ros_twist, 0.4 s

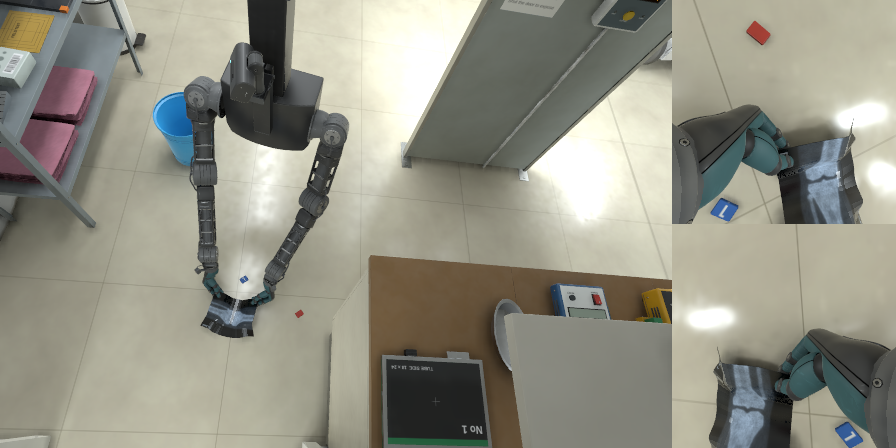R 582 -85 47, 59 66 -47, 0 -58 -82, 0, tips 15 40 124, 21 50 126, 4 49 125, -13 47 122. L 574 89 47, 58 -66 -47, 0 -58 81, 0, tips 16 -40 124, 22 -50 125, 3 -51 125, -12 -47 121. Base. Camera 975 282 1910, -43 4 -90, -21 97 15

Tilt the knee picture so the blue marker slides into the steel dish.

right_twist: {linear: {x: 0.003, y: -0.001, z: -0.005}, angular: {x: 0.00, y: 0.00, z: 0.00}}
right_gripper: {position: 0.000}
right_thumb: {thumb_x: 0.000, thumb_y: 0.000, thumb_z: 0.000}
right_index: {index_x: 0.000, index_y: 0.000, index_z: 0.000}
right_middle: {middle_x: 0.000, middle_y: 0.000, middle_z: 0.000}
right_ring: {ring_x: 0.000, ring_y: 0.000, ring_z: 0.000}
left_twist: {linear: {x: 0.003, y: 0.002, z: -0.005}, angular: {x: 0.00, y: 0.00, z: 0.00}}
left_gripper: {position: 0.000}
left_thumb: {thumb_x: 0.000, thumb_y: 0.000, thumb_z: 0.000}
left_index: {index_x: 0.000, index_y: 0.000, index_z: 0.000}
left_middle: {middle_x: 0.000, middle_y: 0.000, middle_z: 0.000}
left_ring: {ring_x: 0.000, ring_y: 0.000, ring_z: 0.000}
cmd_vel: {linear: {x: 0.000, y: 0.000}, angular: {z: 0.000}}
